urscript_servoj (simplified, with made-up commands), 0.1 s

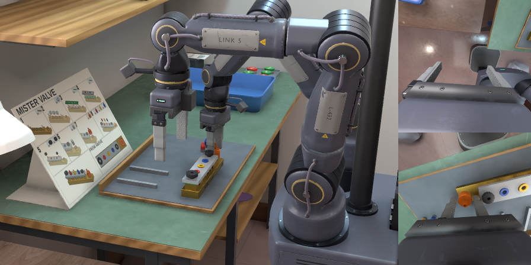R joints -46 51 -71 112 40 48 147, 417 -250 875, 0 0 -100, 16 99 0, 42. L joints -4 -7 -12 95 -21 90 -8, 327 362 1134, 0 0 -100, 0 -100 0, 110. Torso joints 494. Base. Camera -96 1501 1630, 29 -89 -36, -95 -31 2
right: servoj([-0.7953, 0.8863, -1.2478, 1.9586, 0.6897, 0.8298, 2.5740])
right: rq_move(158)
left: servoj([-0.0768, -0.1309, -0.2022, 1.6542, -0.3733, 1.5710, -0.1328])
left: rq_move(0)
set_torso([0.494])
set_base([0.000, 0.000, 0.0000])

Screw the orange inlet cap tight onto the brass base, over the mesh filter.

right: servoj([-0.7504, 0.7995, -1.1464, 1.9561, 0.5462, 0.7743, 2.2045])
set_base([0.000, 0.000, 0.0003])
